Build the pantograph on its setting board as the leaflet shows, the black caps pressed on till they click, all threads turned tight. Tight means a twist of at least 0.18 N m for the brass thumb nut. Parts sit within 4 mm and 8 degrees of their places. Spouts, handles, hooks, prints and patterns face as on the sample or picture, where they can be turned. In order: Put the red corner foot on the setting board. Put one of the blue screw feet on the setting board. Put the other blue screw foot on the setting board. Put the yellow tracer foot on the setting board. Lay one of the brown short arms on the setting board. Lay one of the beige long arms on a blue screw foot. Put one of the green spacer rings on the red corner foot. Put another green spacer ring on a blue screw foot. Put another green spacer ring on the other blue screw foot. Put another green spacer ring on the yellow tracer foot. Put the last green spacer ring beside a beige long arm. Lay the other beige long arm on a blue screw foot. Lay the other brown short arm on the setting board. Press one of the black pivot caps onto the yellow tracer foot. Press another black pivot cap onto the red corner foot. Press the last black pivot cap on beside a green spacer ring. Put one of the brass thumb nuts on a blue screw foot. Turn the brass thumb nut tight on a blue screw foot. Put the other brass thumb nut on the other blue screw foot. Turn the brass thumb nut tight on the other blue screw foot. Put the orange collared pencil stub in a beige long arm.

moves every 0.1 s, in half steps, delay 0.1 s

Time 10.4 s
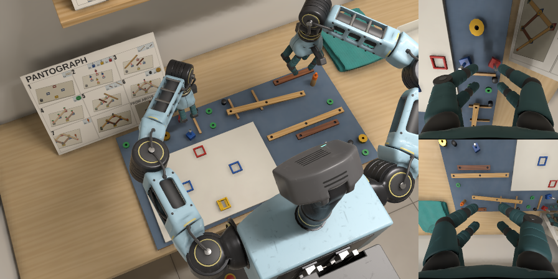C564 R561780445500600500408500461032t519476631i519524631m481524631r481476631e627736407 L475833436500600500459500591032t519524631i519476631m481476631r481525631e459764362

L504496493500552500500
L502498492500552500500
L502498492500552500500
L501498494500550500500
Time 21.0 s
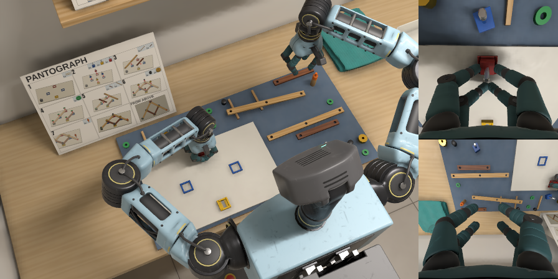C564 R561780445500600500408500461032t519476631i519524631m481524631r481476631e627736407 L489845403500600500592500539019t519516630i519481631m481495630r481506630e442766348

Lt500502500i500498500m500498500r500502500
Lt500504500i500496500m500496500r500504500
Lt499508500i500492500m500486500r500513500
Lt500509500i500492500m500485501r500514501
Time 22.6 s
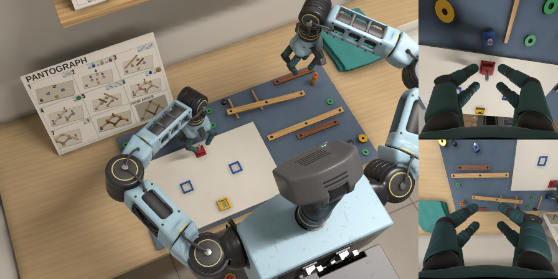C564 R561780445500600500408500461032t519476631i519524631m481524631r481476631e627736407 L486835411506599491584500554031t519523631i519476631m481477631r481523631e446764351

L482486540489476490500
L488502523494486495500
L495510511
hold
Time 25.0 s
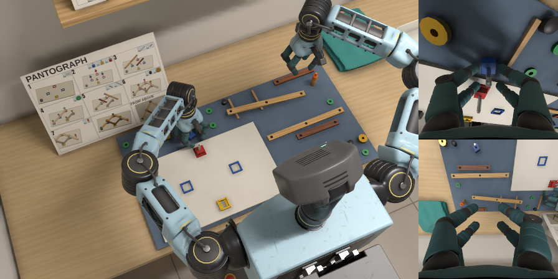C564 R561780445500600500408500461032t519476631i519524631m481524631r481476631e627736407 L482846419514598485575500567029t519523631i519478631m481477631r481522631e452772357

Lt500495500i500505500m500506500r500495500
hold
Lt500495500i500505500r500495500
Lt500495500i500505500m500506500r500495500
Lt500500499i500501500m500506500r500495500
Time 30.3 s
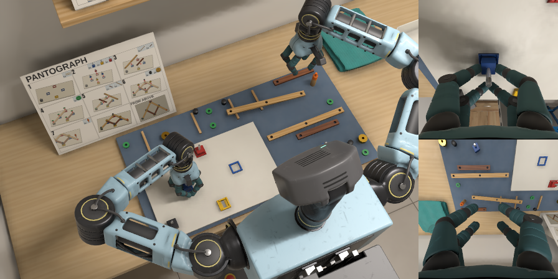C564 R561779445500600500408500461032t519476631i519524631m481524631r481476631e627737407 L479843373508598481592500539019t519518630i519483631m481495631r481506631e430766325

hold
hold
hold
Lt500493498i500512496m500512494r500489495
Lt500498499i500504499m500504498r500496498
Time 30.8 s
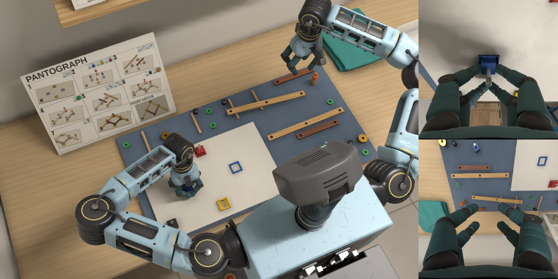C564 R561779445500600500408500461032t519476631i519524631m481524631r481476631e627737407 L479844373508598481592500539019t519518630i519483631m481495631r481506631e430767325

Lt500501500i500499500m500499500r500501500
Lt500503500i500497500m500497500r500503500
Lt500505500i500495500m500495500r500505500
Lt500510500i500490500m500482500r500516500
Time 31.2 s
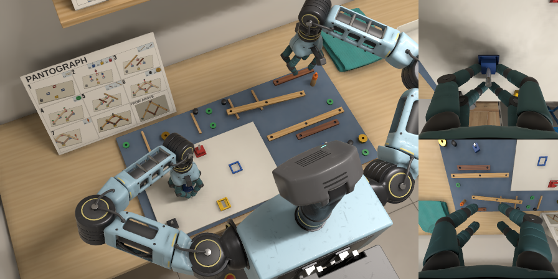C564 R561779445500600500408500461032t519476631i519524631m481524631r481476631e627737407 L479844373508598481592500539024t519520631i519480631m481493631r481509631e430767325

Lt500507500i500493500
Lt500501500i500498500
hold
hold
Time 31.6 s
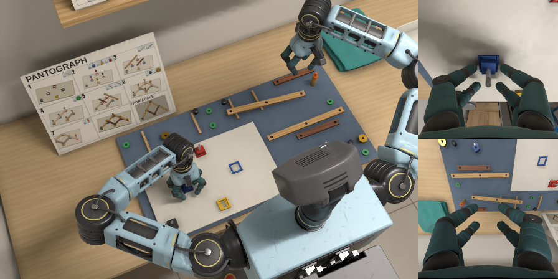C564 R561779445500600500408500461032t519476631i519524631m481524631r481476631e627737407 L479844373508598481592500539037t519526631i519474631m481477631r481523631e430766325

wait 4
L501498498
L501486498
L501470498500498500500
L498450499502490501500
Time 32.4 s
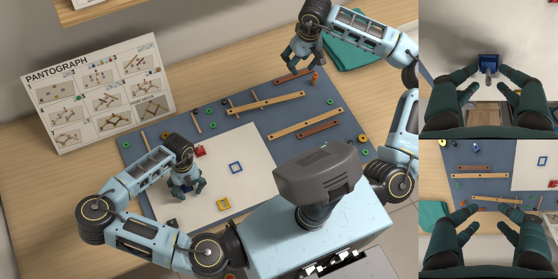C564 R561779445500600500408500461032t519476631i519524631m481524631r481476631e627737407 L479843373508598481592500539033t519525631i519475631m481476631r481524631e430766325

L496434498502478501500
L495434497504466502500
L494442499505458503500
L492456498504452504500
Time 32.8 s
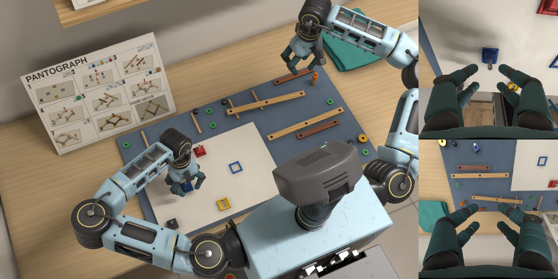C564 R561779445500600500408500461032t519476631i519524631m481524631r481476631e627737407 L478834373510598484587500550033t519525631i519475631m481476631r481524631e429764322

L491466500504450504500
L491472500504450504500
R502500496 L491476500504450504500
R506508492500498500500 L490478502504450504500e496488478
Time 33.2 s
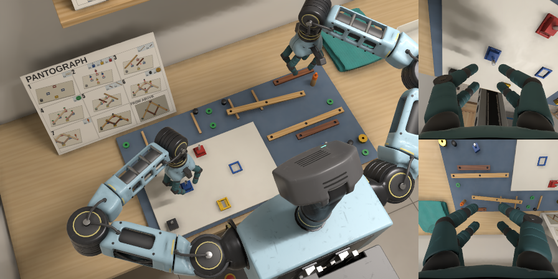C564 R561779445500600500408500461032t519476631i519524631m481524631r481476631e627737407 L477828373511599489570500571033t519525631i519475631m481476631r481524631e428762317

R513520484500494500500 L490480502504450504500
R522544469500488500500 L490480502504450506500
R533568456500480500500 L490480502504450506500
R544588444500474500500 L489480504502448505500
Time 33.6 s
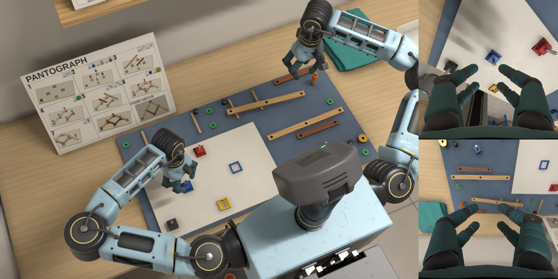C564 R563784442500600500409500458032t519476631i519524631m481524631r481476631e629738407 L475825374510599494548500588033t519525631i519475631m481476631r481524631e428761314

R551602434500470500500 L489480504502448505500
R554608429500470500500 L489480504502450505500
R556612425500468500500 L489480504501450507500
R556612425498468499500 L487480504501450507500
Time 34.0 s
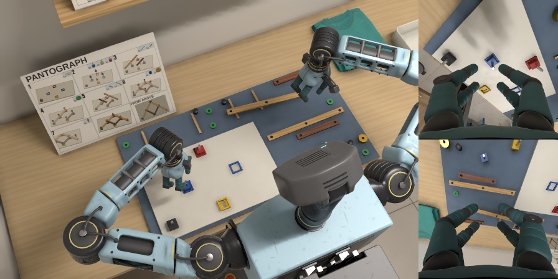C564 R571800433500600501417501444032t519476631i519524631m481524631r481476631e640745404 L473822375509600498522500598033t519525631i519475631m481476631r481524631e427760312

R556612425498468499500e560552465 L487480504501450507500
R552608428498470499500 L485480504501450507500
R548604430497470501500 L485480504501450507500
R545596437499474502500 L485482504498448508500
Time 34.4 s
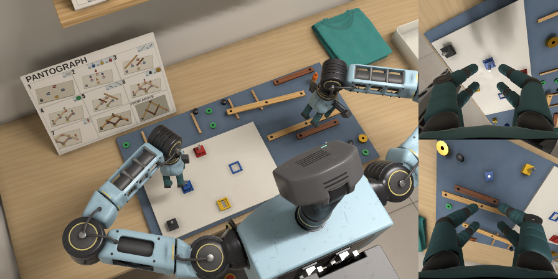C564 R579818421500600501428501431032t519476631i519524631m481524631r481476631e651754398 L471819376505600500494500600033t519525631i519475631m481476631r481524631e427759311

R538586447500478500500 L485482504498450508500
R525566463500486500500 L487484504499456506500
R515548479 L487486503500466504500
L490490502499478502500
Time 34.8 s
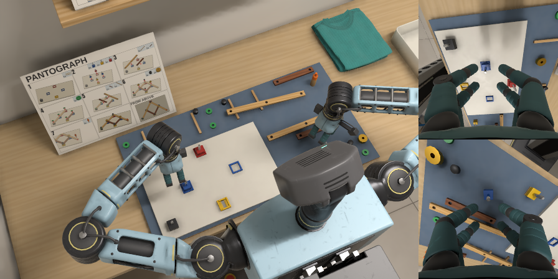C564 R585831414500600500436500423032t519476631i519524631m481524631r481476631e657761393 L468816377501600500468500595033t519525631i519475631m481476631r481524631e427758311

R503512495 L496494500499488502500
hold
hold
hold
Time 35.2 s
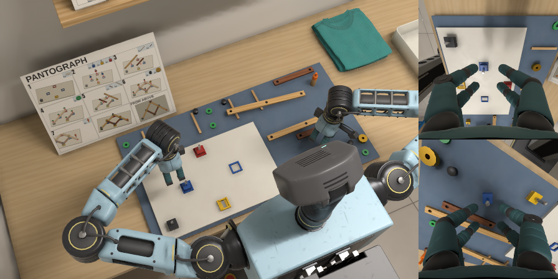C564 R586834413500600500437500422032t519476631i519524631m481524631r481476631e657762393 L467815377500600500461500592033t519525631i519475631m481476631r481524631e428758312

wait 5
R500510500
R499520502
R501538503500502500500
R501548503
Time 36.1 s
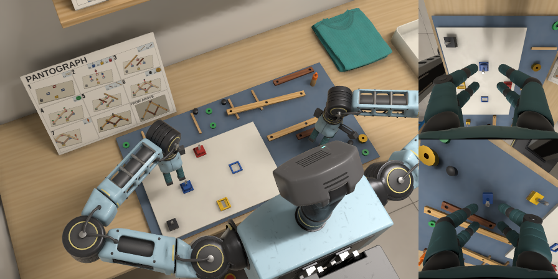C564 R585834413500600500437500422032t519476631i519524631m481524631r481476631e657762393 L467815377500600500461500592033t519525631i519475631m481476631r481524631e428758312

R501554498e491518513
R501550498
R501540498
R501530498
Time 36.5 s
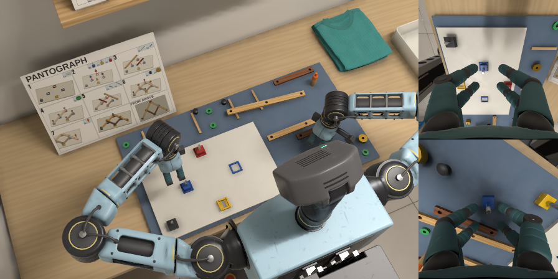C564 R585843414500600500436500423032t519476631i519524631m481524631r481476631e656764395 L467815377500600500461500592033t519525631i519475631m481476631r481524631e428758312

hold
hold
R501502498
hold
